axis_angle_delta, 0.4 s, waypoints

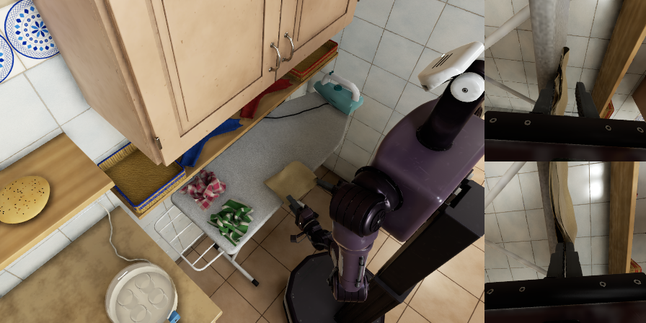R 339 -105 890, 97 22 -7, 7 0 100, 3. L 364 59 898, 98 -19 -5, 5 0 100, 30. Base. Camera -28 653 2140, 44 -38 -81, -67 -74 -2

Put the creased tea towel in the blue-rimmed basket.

right position: 0.0 0.0 0.0; gripper: 0.0
left position: -0.1 0.0 -0.6; rotation: -0.94 -0.27 0.20 0.3; gripper: 1.0
base: 0.0 0.0 0.0
